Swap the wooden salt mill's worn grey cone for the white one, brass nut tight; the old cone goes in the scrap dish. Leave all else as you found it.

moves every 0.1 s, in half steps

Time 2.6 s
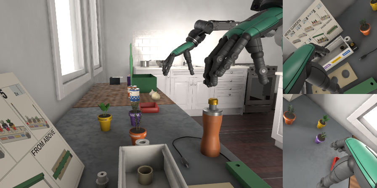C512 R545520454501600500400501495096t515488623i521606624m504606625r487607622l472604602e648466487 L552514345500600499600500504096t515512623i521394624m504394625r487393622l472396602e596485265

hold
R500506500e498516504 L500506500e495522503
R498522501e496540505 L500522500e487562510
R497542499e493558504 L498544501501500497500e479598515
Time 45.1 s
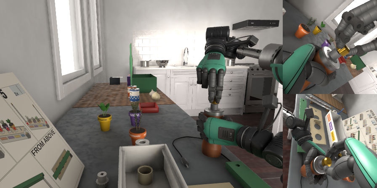C512 R557532384498600496456495410019t514530624i524564625m507564625r490542556l478541551e609493479 L559549393512504599599501488009t516467622i522439624m504447623r488441622l473435609e634576287

R498498501502388499500
R498494501499396498500
R499496498499438498500
R502498499500478500500
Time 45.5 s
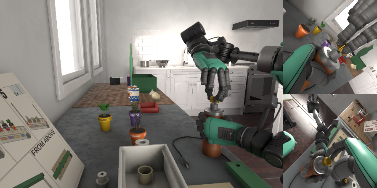C512 R556531384501600495527495404019t514530624i524565625m507564625r490543556l478542550e597498472 L559549393512504599599500488009t516467622i522439624m504447623r488441622l473435609e634577287

Rt503513497 Lt500484495i499505499l501504499
hold
R500496500
R500486500 Ll499502500
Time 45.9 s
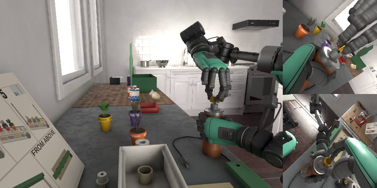C512 R556531384501600495528495404019t514530624i524565625m507564625r490543556l478542550e597497471 L559549393512504599599501488009t516466622i521438624m504447623r488441622l474436608e634577287

R499482514500504500500
R496490551500514500500
R493506586500522500500t502509498i499495499m499496499
R492526603500528500500e573520552
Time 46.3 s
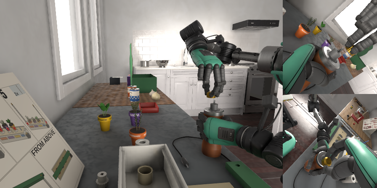C512 R556529393501600495520495402020t515530624i524565625m506564625r490543556l478542550e603499477 L559549393512504599599500488009t516466622i521438624m504447623r488441622l473436608e634577287

R492542603500528500500e578522548
R492556596500530500500e575522539
R492570584500530500500
R493584570500530500500
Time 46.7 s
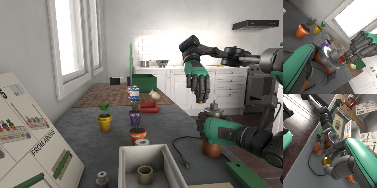C512 R554541413500600495499495400020t515530624i524565625m506564625r490543556l478542550e619504485 L559549393512504599599500488009t516466622i521438624m504447623r488441622l473435608e634577287

R495594554502530499500
R497600537502528499500t501511496
R497596523500526500500t501512496i499494498m500495498
R497584511500522500500t501513496i498493498m500494498
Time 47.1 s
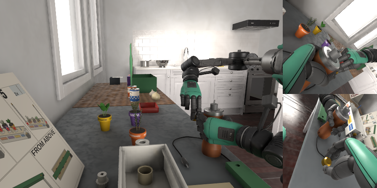C512 R554561422500600495479495402020t515530624i524565625m506564625r490543556l478542550e628508488 L559549393512504599599500488009t516466622i521438624m504447623r488441622l473435608e634577287

R499564505501518502500
R500544500
R500530500498504501500
R499518498t501509498i500494499m500496499
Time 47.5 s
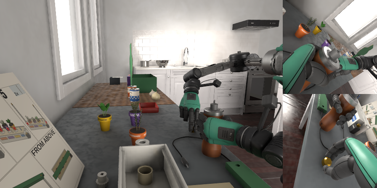C512 R554571423499600496471495405019t515530624i523565625m506564625r490543556l478542550e629509488 L559549393512504599599500488009t516466622i521438624m504447623r488441622l473435608e634577287

R500512500t500508498i500495499
hold
R500502500t500510497
Rt501511497i499494498m500496498
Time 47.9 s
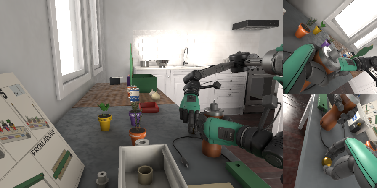C512 R554573422498600495470495405020t515530624i524565625m506564626r490543556l478542550e629509488 L559549393512504599599500488009t516466622i521438624m504447623r488441622l473435608e634576287

Rt501513496m500495498
Rt501508498i499496499m500497499
Rt500501500i500499500m500499500
R500500500t500499500i500501500m500501500
Rt500498500i500502500m500502500
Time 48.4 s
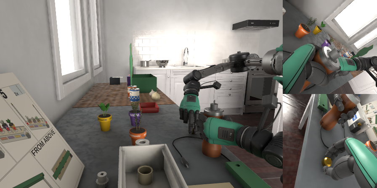C512 R554573422498600495470495405021t514528624i524565625m506564626r490543556l478542550e629509488 L559549393512504599599500488009t516466622i521438624m504447623r488441622l473435608e634577287

R500496500t500498500i500503500m500503500
R500486500502500499500t500498500i500503500m500503500
R500464500t500493500i500507500m500508500r500498502l500499502
R499436498t501492500i500507500m500509500r500499504l500499503
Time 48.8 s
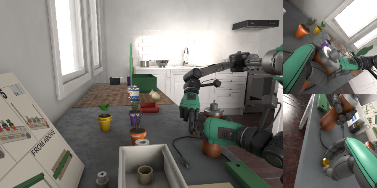C512 R554571423499600496470496405027t514526624i524569625m506567626r490543556l478542550e630509488 L559549393512504599599500488009t516466622i521438624m504447623r488441622l473435608e634577287

R500412496r500498507l501498506
R501400490l501499504
R503398482r500500504
R503400470r500500502l500500502
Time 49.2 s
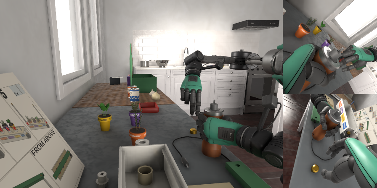C512 R554550420499600496470495405041t515519624i524575625m506576626r490541563l479540556e630507488 L559549393512504599599500488009t516466622i521438624m504447623r488441622l473435608e634577287

R503406458r500500502
R503418440500500500500l500500502e460476492
R506432424r500500502l500500502e451472485
R506450410r500499501e443472479
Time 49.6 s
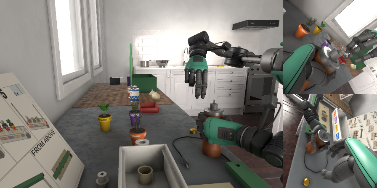C512 R555532409498600496471495405042t515519624i524575625m506576626r490541565l478540558e622502486 L559549393512504599599500488009t516466622i521438624m504447623r488441622l473435608e634576287

R507470403t500502500i500499500m500499499r500499501l501499501e437476473
R507480403t500506500i499497500m500496499r500500499l501500499e440474471
R507492414t500501500i500499500m500499500r500500501l501500500
R505508434t500499500
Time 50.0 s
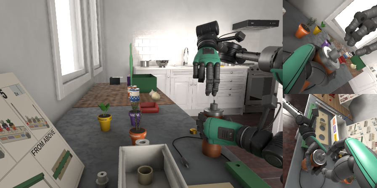C512 R556528389499600496471496404036t515523624i524573625m506573625r490541565l479539559e610497480 L559549393512504599599500488009t516466622i521438624m504447623r488441622l473435608e634576287

R503522458i500501500r500500501
R500526481t500498500
R500522496
hold
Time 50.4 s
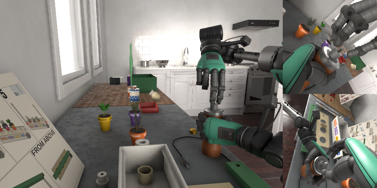C512 R556532384499600496471496404039t515520624i524574625m506574625r490540566l479539559e606498478 L559549393512504599599500488009t516466622i521438624m504447623r488441622l473435608e634576287

hold
hold
R500500500
Rt500501500i500499500m501498500
R500508500t500502500m500499500
